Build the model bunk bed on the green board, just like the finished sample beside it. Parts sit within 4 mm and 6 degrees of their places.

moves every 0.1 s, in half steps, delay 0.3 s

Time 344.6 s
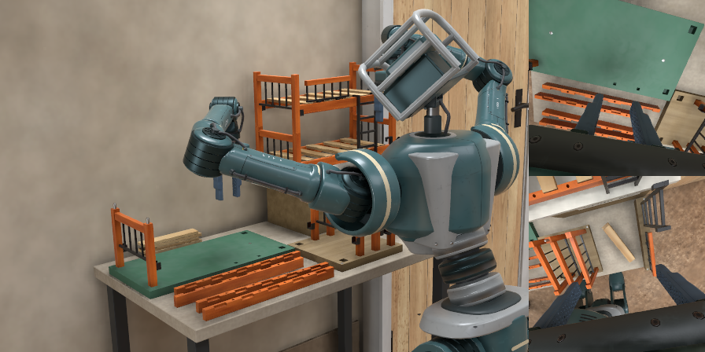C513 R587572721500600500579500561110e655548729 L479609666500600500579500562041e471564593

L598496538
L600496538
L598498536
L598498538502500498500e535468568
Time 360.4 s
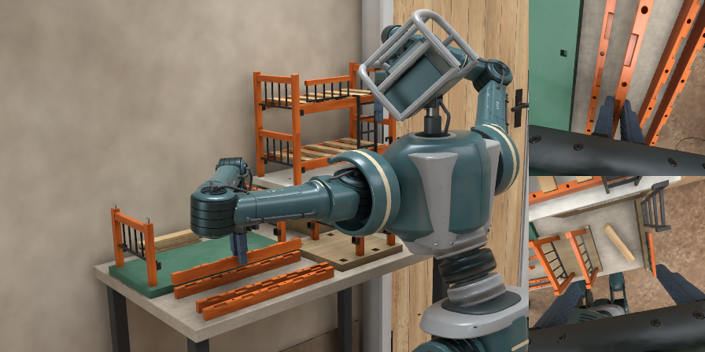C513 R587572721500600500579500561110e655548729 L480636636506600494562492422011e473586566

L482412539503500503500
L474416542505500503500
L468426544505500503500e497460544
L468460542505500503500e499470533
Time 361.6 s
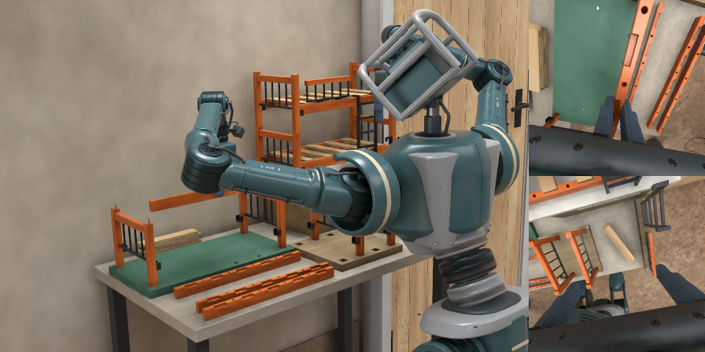C513 R587572721500600500579500561110e655548729 L468605655501600501562500421011e470572583

L500520500
L502512502
L503508503
L503512503502500500500
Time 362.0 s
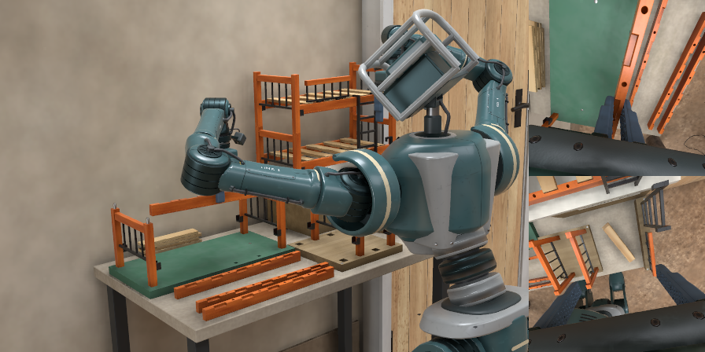C513 R587572721500600500579500561110e655548729 L468610655499600498562499421011e469574583

L502520500502500498500
L500536498502500498500
L500552500502500498500
L500564500502500498500
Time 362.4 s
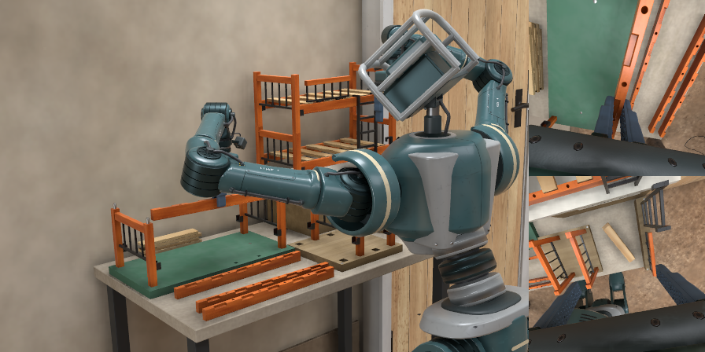C513 R587572721500600500579500561110e655548729 L469613655499600499562500421011e469575583

L498568498
L500564500502500498500
L500552500
L500536500502500500500
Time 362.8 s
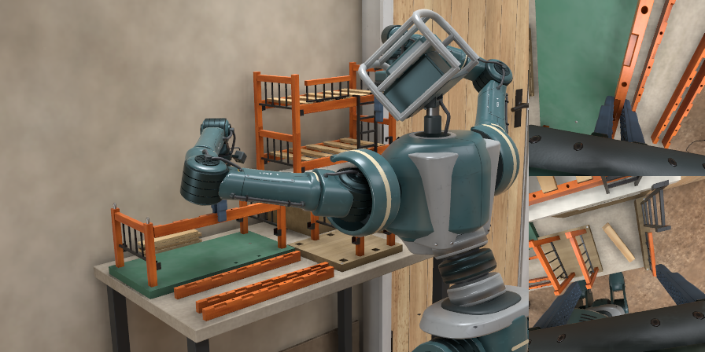C513 R587572721500600500579500561110e655548729 L468627655500600500562499422011e468580581

L500522500
L500520500e500498502
L500524500
L500516500
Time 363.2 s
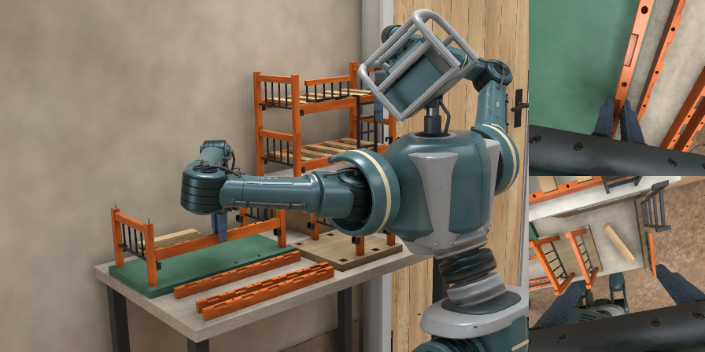C513 R587572721500600500579500561110e655548729 L468635655501600501562500422011e468583580

hold
hold
L500504500500500500515
hold
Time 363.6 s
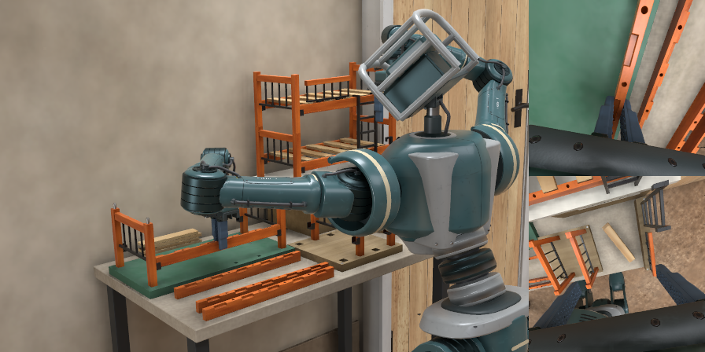C513 R587572721500600500579500561110e655548729 L468639655501600501562500422011e468583580

hold
hold
L500494500
L500472500
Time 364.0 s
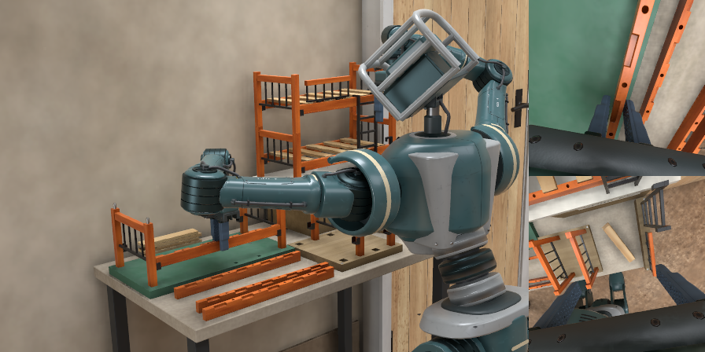C513 R587572721500600500579500561110e655548729 L468639655501600501562500422026e468583580

L500450500500498500500
L500442500500492500500
L498448502498484500500
L495466507500476500500
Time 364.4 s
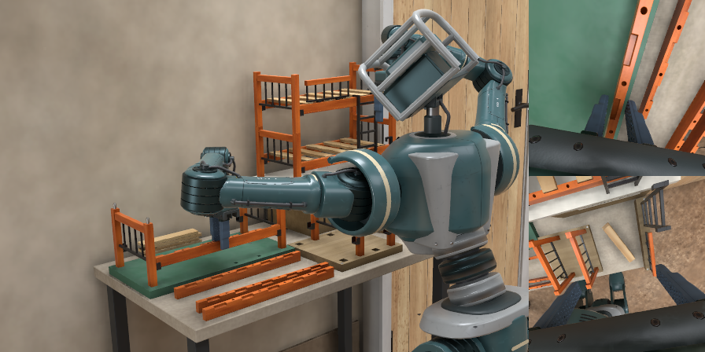C513 R587572721500600500579500561110e655548729 L468633655501600501562500422026e468582580

L495484507500468500500
L495492507500464500500
L496492509500462500515
L494494509500462500500
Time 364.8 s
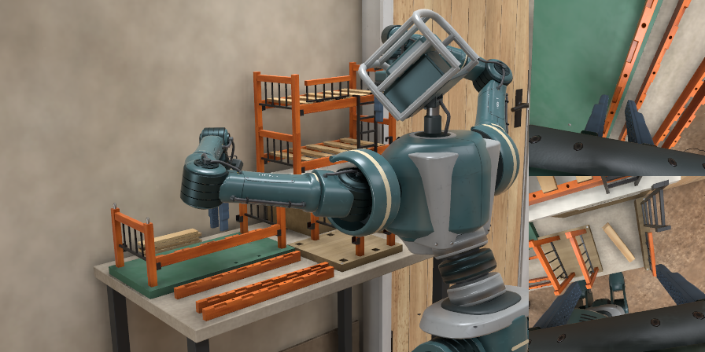C513 R587572721500600500579500561110e655548729 L468626656501600501573500431026e468579581

L492494510500464500500e500488510
L492496512502464502500
L493496514502464502500
L491496516500464500500
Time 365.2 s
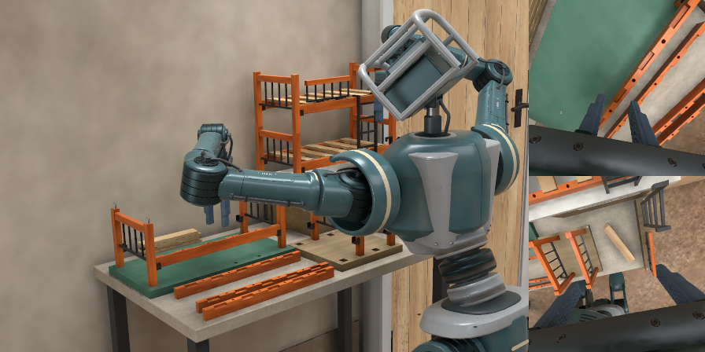C513 R587572721500600500579500561110e655548729 L466624658501600501591499458041e468578584

L488498521500462500500
L487498523500462500500
L485498526500464500500
L483500528502464500500
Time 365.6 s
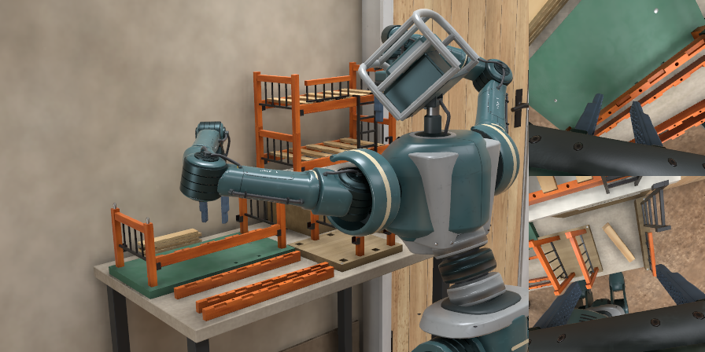C513 R587572721500600500579500561110e655548729 L464623662500600501599500486041e468576587

L482502530502464500500
L482500532502464502500
L483500534500464502500e503486532
L482502532500464500500
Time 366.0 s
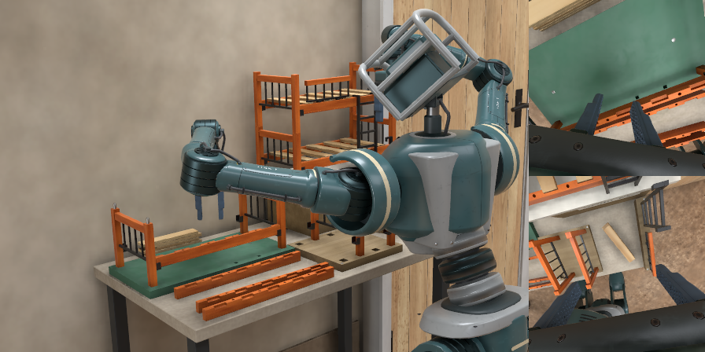C513 R587572721500600500579500561110e655548729 L461623667501600502599499510041e467575593

L482504532502464500500
L484506530502464500500
L483506528500462500500
L483506528500464500500
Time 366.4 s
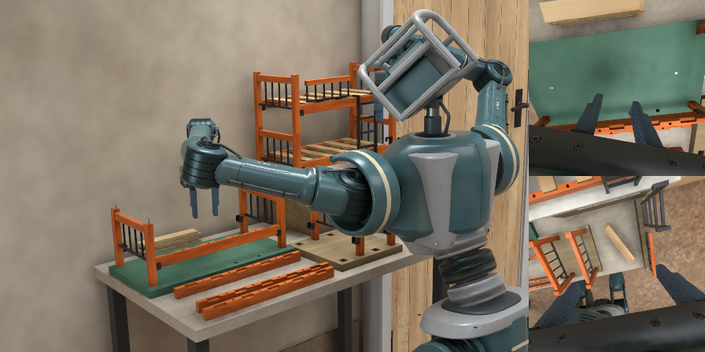C513 R587572721500600500579500561110e655548729 L457623674500600502593499538041e468573600

L485506528502464502500
L487506525502464502500
L487506523502464500500
L487508523500464500500
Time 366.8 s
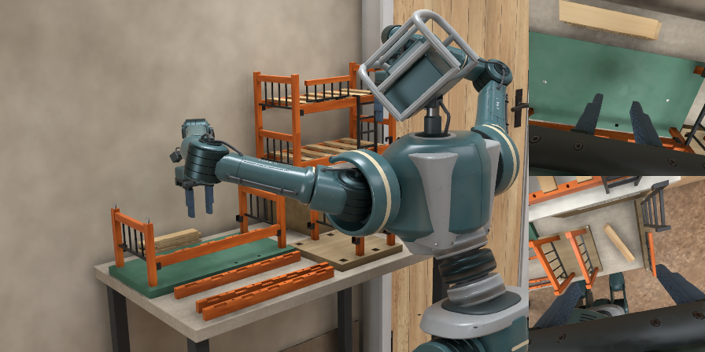C513 R587572721500600500579500561110e655548729 L453625680500600502578499562041e468573607

L487510523500464500500
L488508521502464500500
L488508521502462500500
L488508519502462500500
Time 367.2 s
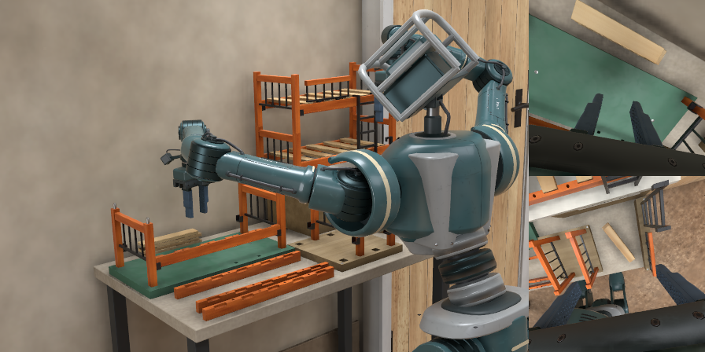C513 R587572721500600500579500561110e655548729 L450626686499600503555498584041e469574613

L488510519502464500500
L488510519500464500500e507496525
L488510519500464500500
L490508519502464500500
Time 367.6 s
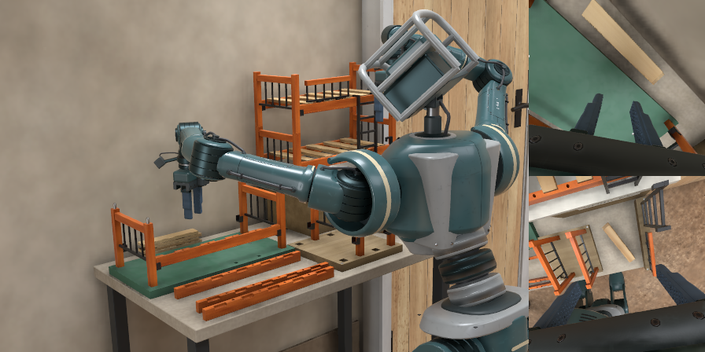C513 R587572721500600500579500561110e655548729 L447628691499600504529497596041e470575618

L490510519502464500500
L487510517500464500500
L489510517500464500500
L489510517502464500500
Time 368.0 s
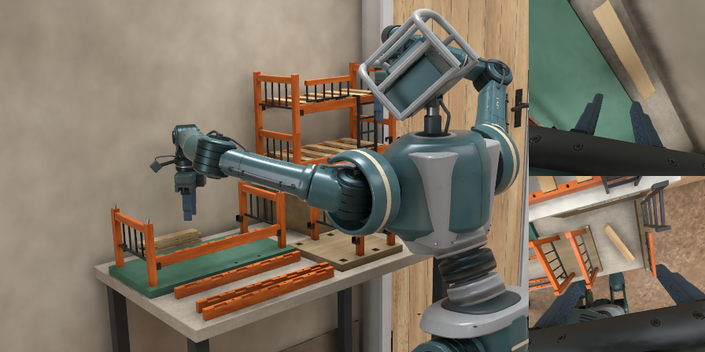C513 R587572721500600500579500561110e655548729 L445630694499600504505496600041e471575623

L490512519502462500500
L487514517502462498500
L487512517500464498500
L489512517500464500500
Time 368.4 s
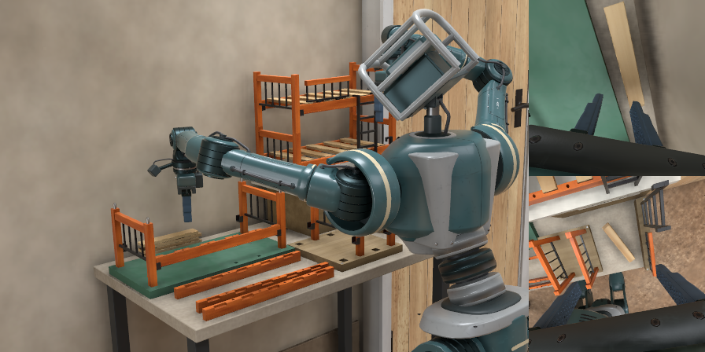C513 R587572721500600500579500561110e655548729 L442632698498600504476496597041e473577628

L491516516502464500500
L491518514502470500500
L492516512500478500500
L497510507
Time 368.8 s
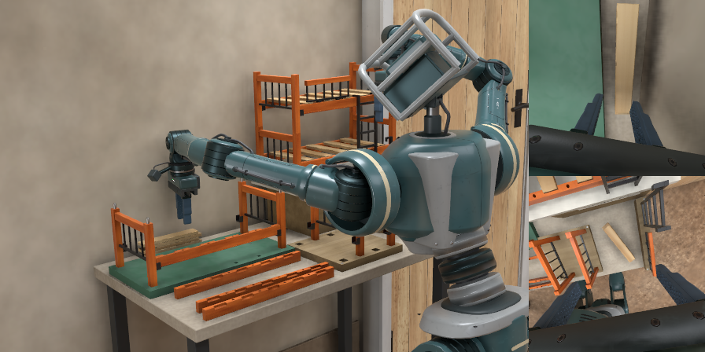C513 R587572721500600500579500561110e655548729 L439636702499600504447496585041e475579634

L498504502
hold
hold
L502508500
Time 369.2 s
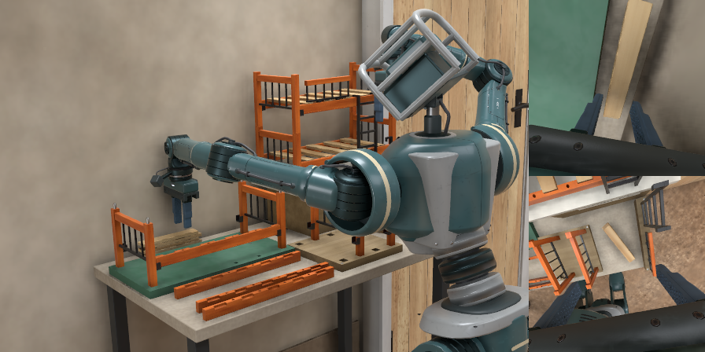C513 R587572721500600500579500561110e655548729 L438638704498600504439496579041e477581637

L502520500
L500532500500498500500
L498540500
L500544500
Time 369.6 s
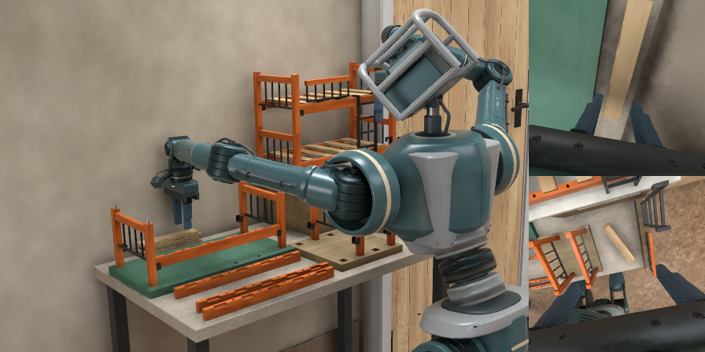C513 R587572721500600500579500561110e655548729 L438640704498600504439496579041e476582637

L500546500
L500544500
L500538500
L500522502
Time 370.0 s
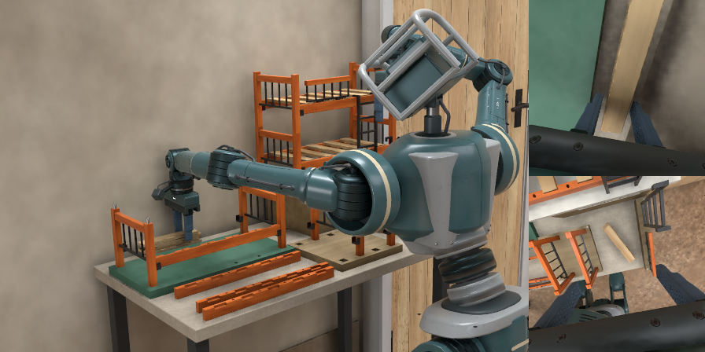C513 R587572721500600500579500561110e655548729 L438650704498600504438496579041e476587637

hold
hold
L500506500500500500477
hold
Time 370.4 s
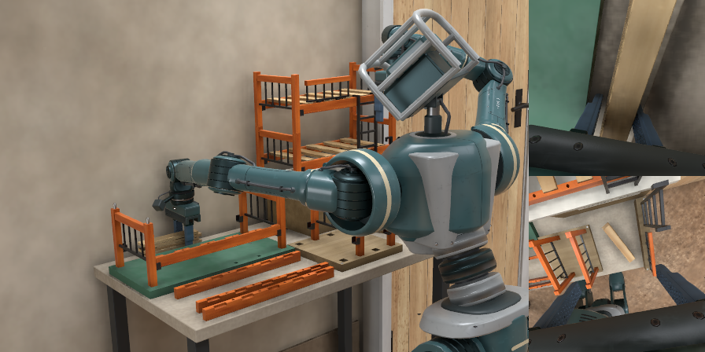C513 R587572721500600500579500561110e655548729 L438654704498600503438496579041e476589638

hold
hold
L498502502
L498486502
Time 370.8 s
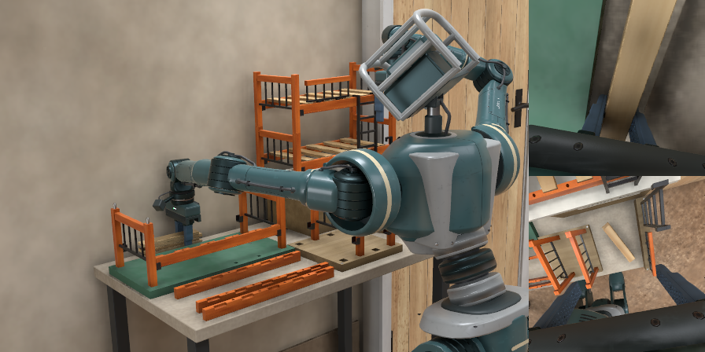C513 R587572721500600500579500561110e655548729 L438654703498600503438497579030e476589638

L498468502
L502454498
L508450490
L524456468
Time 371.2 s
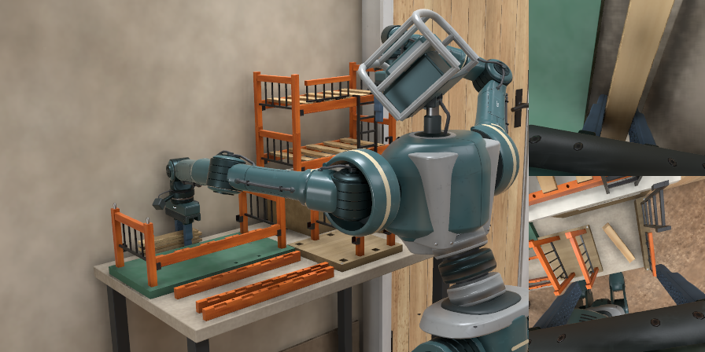C513 R587572721500600500579500561110e655548729 L438650704498600503438496579030e476587637

L542460446
L556462429e471454402
L563462421
L566462418498500498500
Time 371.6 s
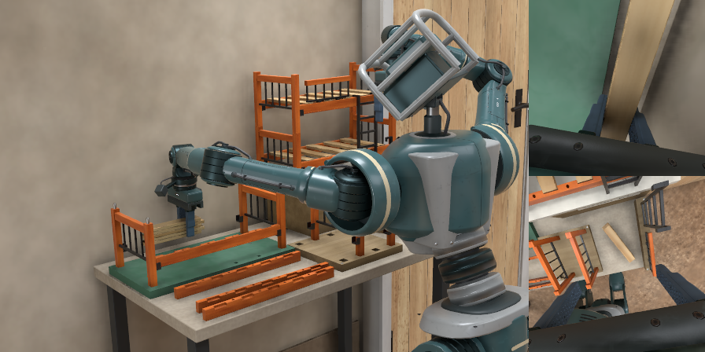C513 R587572721500600500579500561110e655548729 L444642697498600504438496579030e472580626

L568462418
L571464420
L573468419498500498500
L573478419e505496425
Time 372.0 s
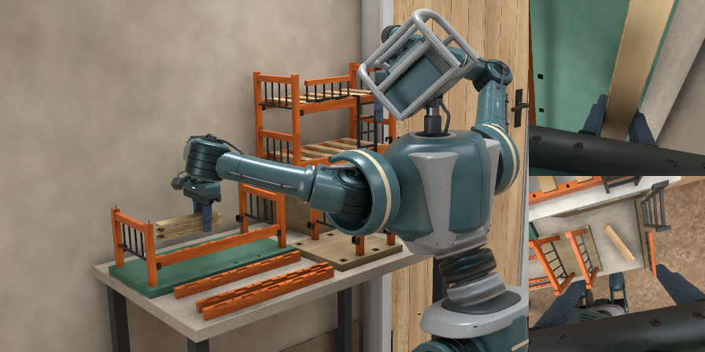C513 R587572721500600500579500561110e655548729 L458634680498600504438496579030e468573605

L572490417495500497500e507500427
L572506413
L570518414
L566534418498498498500
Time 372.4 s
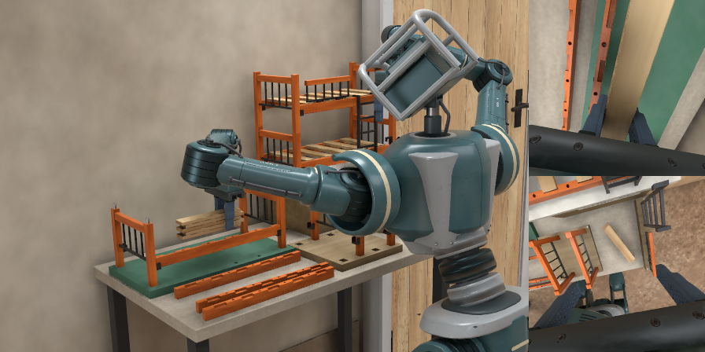C513 R587572721500600500579500561110e655548729 L477629660499600502438498579030e469572587

L561546424
L548550437
L534546456498500498500
L520528477
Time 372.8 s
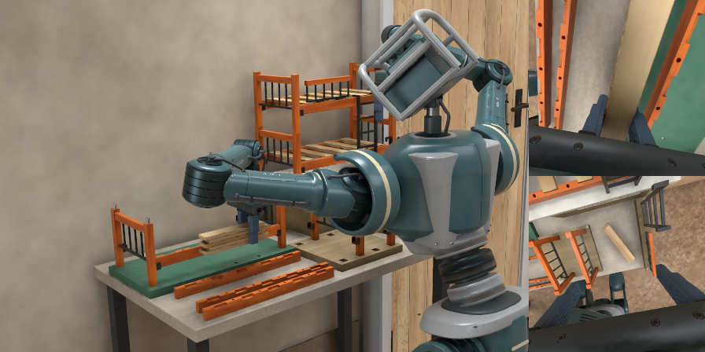C513 R587572721500600500579500561110e655548729 L490636645500600502438499578030e471580572

L507510492
hold
L500500500
hold
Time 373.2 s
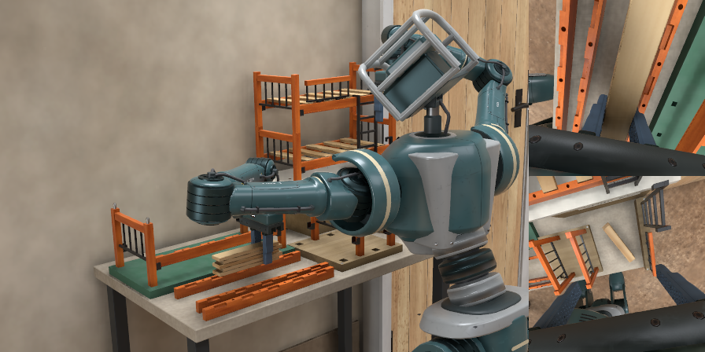C513 R587572721500600500579500561110e655548729 L495642639501600501438500578030e472584567

L500510502
L500524502
L500532502
L500534502
L500532500
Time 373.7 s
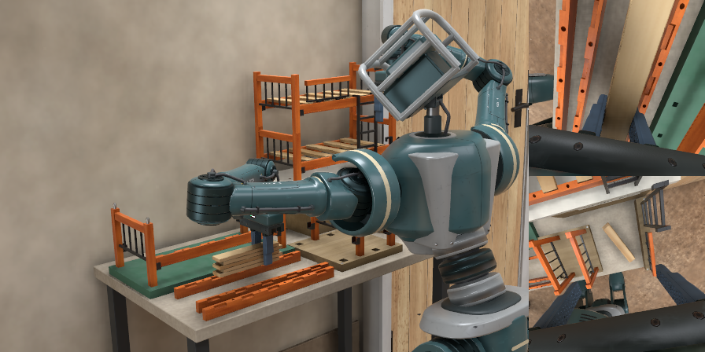C513 R587572721500600500579500561110e655548729 L495645639501600500438500578030e472584568

L500530500
L500524500500500500500e498498500
L500518500e498496500
L500508500
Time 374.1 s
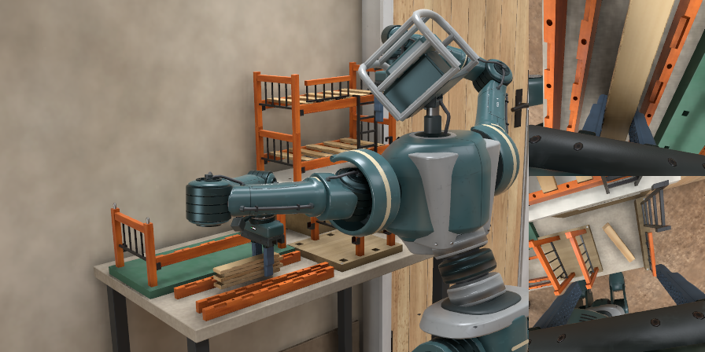C513 R587572721500600500579500561110e655548729 L495652639501600500438500578030e471586569

hold
hold
L502504498500500498515
hold
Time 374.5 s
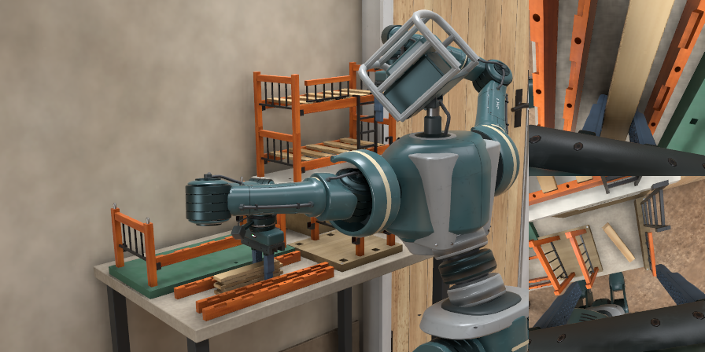C513 R587572721500600500579500561110e655548729 L495655639501600501438500578030e471585569

hold
hold
L502500498
L502480498
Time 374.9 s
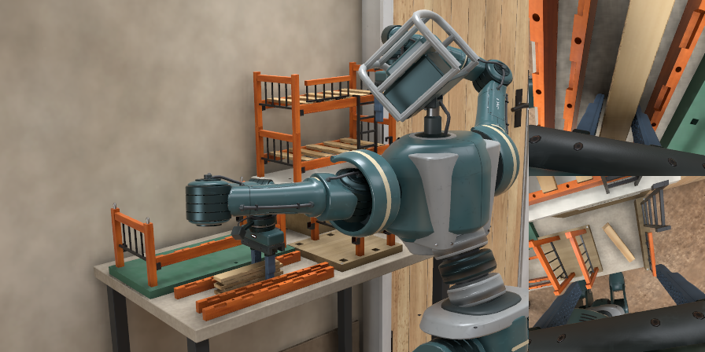C513 R587572721500600500579500561110e655548729 L495655639501600501438500578044e471586569

L500454500
L498434500
L496426501498500500484
L470442513
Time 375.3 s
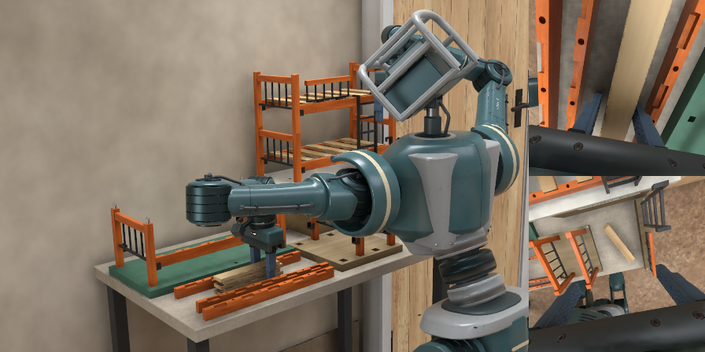C513 R587572721500600500579500561110e655548729 L495650639501600501438500578045e472585568

L436472528500500500500
L434506528
L455530518
L477528507e497500507
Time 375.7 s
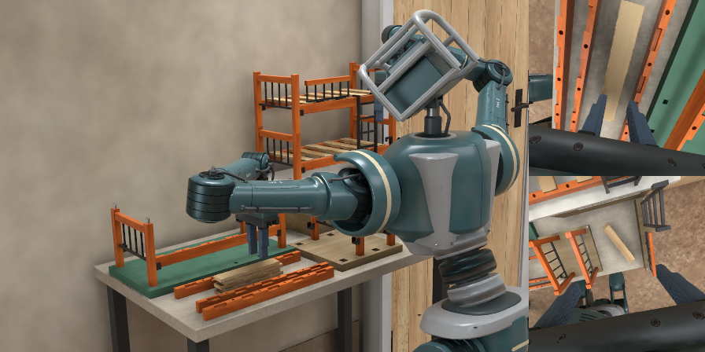C513 R587572721500600500579500561110e655548729 L488638642501600500438501578029e472583569

L492512502e500494500
L498502500
hold
L500500502
